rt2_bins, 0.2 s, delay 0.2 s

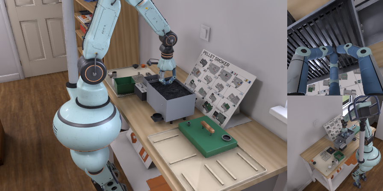R 376 -16 159, 1 4 -100, 83 56 3, 5, tips 0 -12 141, 11 5 142, -7 1 139. Base. Camera -236 -1088 786, 36 79 -50, 91 -41 -1

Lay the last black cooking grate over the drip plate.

0 128 128 128 128 128 128 187 128 128 128 130 130 129 123 131 129 128 128 128
